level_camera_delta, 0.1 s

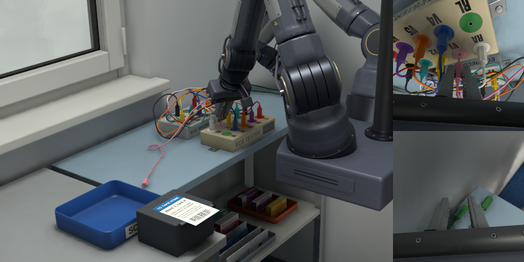R 348 654 2083, 83 56 6, 7 -1 -100, 29. L 49 621 1727, -20 83 52, -93 0 -36, 13. Base. Camera 707, -1 36 93, 100 3 0

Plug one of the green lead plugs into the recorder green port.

R500510500500500500500 L501500500500500500488 B500500500
